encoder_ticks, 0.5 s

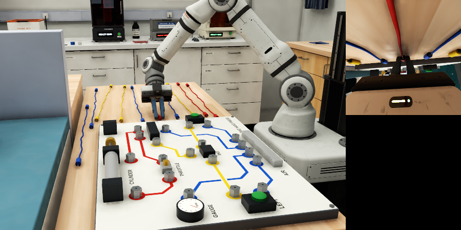R joints 30 36 104 44 76 36, 528 -91 15, 2 77 -64, -100 2 0, 13. Torso joints 393. Base. Camera 701 1074 402, -18 -93 -31, -98 19 0
2384,2458,3226,2554,2909,2459,13,393,0,0,2048

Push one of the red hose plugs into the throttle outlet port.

2381,2454,3232,2551,2902,2462,0,393,0,0,2048
